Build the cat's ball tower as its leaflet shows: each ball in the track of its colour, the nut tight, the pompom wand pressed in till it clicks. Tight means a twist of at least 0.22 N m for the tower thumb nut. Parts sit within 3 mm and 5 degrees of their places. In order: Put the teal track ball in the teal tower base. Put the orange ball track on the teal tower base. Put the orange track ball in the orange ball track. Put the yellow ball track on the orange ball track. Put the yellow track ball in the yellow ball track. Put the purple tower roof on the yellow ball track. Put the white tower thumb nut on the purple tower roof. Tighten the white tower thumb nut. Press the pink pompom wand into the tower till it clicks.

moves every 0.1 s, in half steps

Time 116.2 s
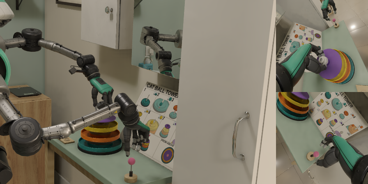C514 R503647619500600500542500591053t515513624i524581625m506581625r490540566l479539560e422619562 L466635700500600501423500563027t514475624i524433625m506432625r490458557l478458551e377573759

L500498498500590500500e527594475
L498500500500604500500e549586451
L498500500500596500500
L498500498500558500500
hold
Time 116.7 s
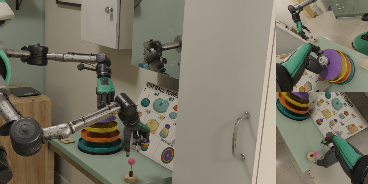C514 R503647619500600500542500591053t515513624i524581625m506581625r490540566l479539560e422619562 L466636700501600499485501599027t515476624i524434625m506433625r490458556l478458551e386588750

hold
hold
L498498502502496502500t500495499i500501500m500502499
L498498502502492502500t500499500i500501500m500501500
L498498502502488502500t500501500i500499500m500499500
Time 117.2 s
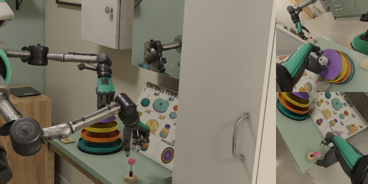C514 R503647619500600500542500591053t515513624i524581625m506581625r490540566l479539560e422619562 L466636700500600499484500599028t515476624i524433625m506433625r490458556l478458551e386588750

L498498502502478500500t500502500i500498500m500499500
L498500502502446500500t501502500i500497500m500498500
L500500502502412500500t501503500i500497500m500498500e451480549
L498498502500398500500t501502500m500498500
L498498500500400498500t500501500
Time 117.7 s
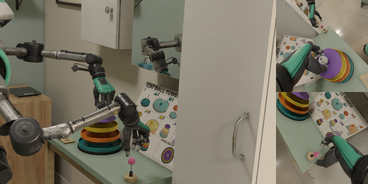C514 R503647619500600500542500591053t515513624i524581625m506581625r490540566l479539560e422619562 L466635700498600501436498577035t516479624i524430625m506429625r490458556l478458551e378585758

L498500498500404498500
L500498498500406498500
L502498500500404498500
L502498500500396498500
L500498500500384498500
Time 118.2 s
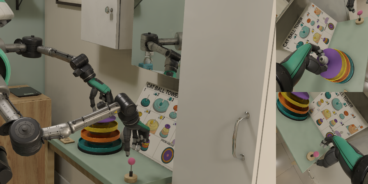C514 R503647619500600500542500591053t515513624i524581625m506581625r490540566l479539560e422619562 L465635700499600499400499502036t515480624i524429625m506429625r490458556l478458551e378580759

L500500498500376500500
L502500498500372500500i500499500m500499500r500502503l500502504e572504424
L502498498502372500500i500498500m500498500r500502506l500501503
L500498500502372502500r500501505l500502506e570506402
L496500498502372502500r500500503e562480397
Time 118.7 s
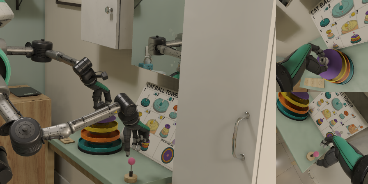C514 R503647619500600500542500591053t515513624i524581625m506581625r490540566l479539560e422619562 L466635700501600498452499412037t515480624i524427625m506427625r490460561l478460555e394582741

L496500500502372502500r500500502l501501504e554454393
L498496500502394502500r500500502e538452407
L498496498500442502500r500500502l501500502
L498496498500482502500r500500502l500500501
Lr500500502
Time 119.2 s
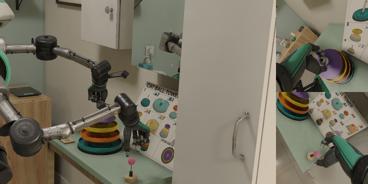C514 R503647619500600500542500591053t515513624i524581625m506581625r490540566l479539560e423619562 L466635700501600500521499402038t515480624i524427625m506427625r490460564l479461559e402575724

hold
L498500500500500500500
L500500500t500498500i500501500m500502500
L502500500t500495500i500504500m500505500
hold
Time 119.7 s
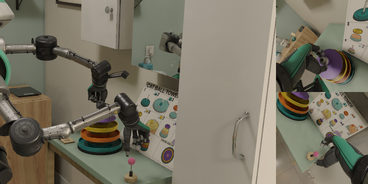C514 R503647619500600500542500591053t515513624i524581625m506581625r490540566l479539560e423619562 L466635700501600500521499402034t515478624i524428625m506429625r490460566l479461560e402575724

L502500500500502502500t500499500i500504500m500505500
L500500500500504502500t500502500i500504500m500504500
L500500500500510500500i500504500m500501500
L500500500500520500500t500496499i499500500m500501499
L500500500500556500500t500494499m500501499r500500498l500499498e483476540
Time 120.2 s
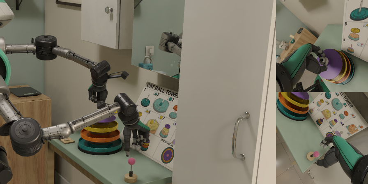C514 R503647619500600500542500591053t515513624i524581625m506581625r490540566l479539560e423619562 L466636700500600500514500401030t515478624i524433625m506433625r490460566l479461560e402575725

L500500500500596500500i500500499m500502499r500500497l501500497
L500498500500620500500t500495500m500503500l501500497e454462589
L498500500500626500500t499494499i500502500m500504499r500500497l501500498
L498500500500628500500r500500497l500500498e436480593
L498500502500628500500t498493499i499502500m500504499l500500498
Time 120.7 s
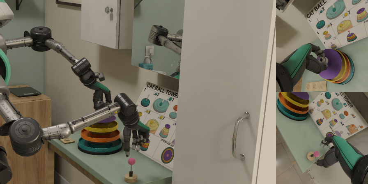C514 R503647619500600500542500591053t515513624i524581625m506581625r490540566l479539560e422619562 L466636700500600500425500433027t517475624i523433625m506433625r490460561l479461556e391567745

L498500502500626500500t498492498i500503499m500505498r500500497l500499498e432502578
L498500502498622500500t498491498l501499498e437498561
L498500502498608500500r500499497l501499498
L500500502498594500500t497492498l500499498
L500500502498584500500
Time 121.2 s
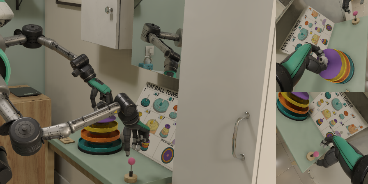C514 R503647619500600500542500591053t515513624i524581625m506581625r490540566l479539560e422619562 L466636700499600501404499526027t516474624i524433625m506432625r490459558l479459552e378568758

L500500502498582500500
L502500502498582500500r499499499l500499499
L502500502498582500500e516572492
L502498502500592500500e529594473
L502500504500606502500r500498499
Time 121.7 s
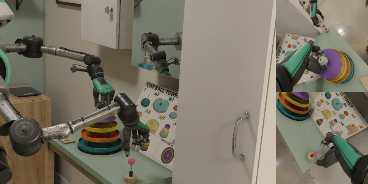C514 R503647619500600500542500591053t515513624i524581625m506581625r490540566l479539560e422619562 L466636700500600501446499584027t516475624i524433625m506433625r490458556l478458551e380583757

L502500502498592502500
L502498500496552502500
hold
L500498502500502500500
hold
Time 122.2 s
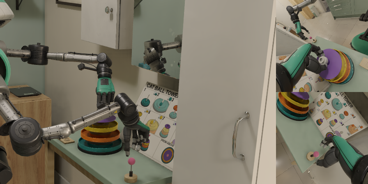C514 R503647619500600500542500591053t515513624i524581625m506581625r490540566l479539560e422619562 L466636700500600500486500599027t516475624i524433625m506433625r490457556l478458551e387588750

hold
hold
L502498502500496502500t499496500i500501500m500503500
L502498502500494502500t500499500i500500501m500501500
L502498502500488500500t500501500i500499500m500499500
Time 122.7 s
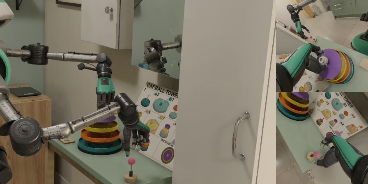C514 R503647619500600500542500591053t515513624i524581625m506581625r490540566l479539560e422619562 L466636700500600500483500599028t516475624i524432625m507432625r490457556l478458551e386587750

L502500500500478500500t500502499i500498499m500499499
L500500502500446500500t500502499i500498499m500498499
L500500500500414500500t500503500i500497500m500497500
L498498500498400498500
L498498498498402498500t500501500m500499500
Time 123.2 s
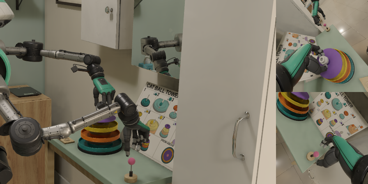C514 R503647619500600500542500591053t515513624i524581625m506581625r490540566l479539560e422619562 L466636700500600500430500571035t516479624i524429625m507428625r490457556l478458551e378585758

L498500498498408498500t499500500i500499500m500499500r500501502l500500502
L500500498500406500500t499500500i500499500m500499500r500502506l501502505
L502498498500404500500i500498500r500502504l500501503
L502498498500398500500t500501500m500499500r500502506l501502505
L500498500500386498500r500501505l500501504
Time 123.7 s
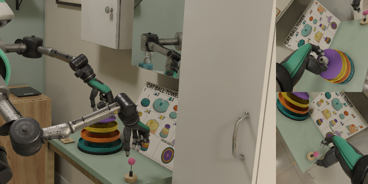C514 R503647619500600500542500591053t515513624i524581625m506581625r490540566l479539560e422619562 L466636700500600499400499494037t515479624i524427625m507427625r490460562l479460556e378580759

L500500500502376498500
L502500500502372500500l500500502
L502500500502372500500r500500501e574508410
L500498500502372502500
L496500498502372502500e564482395
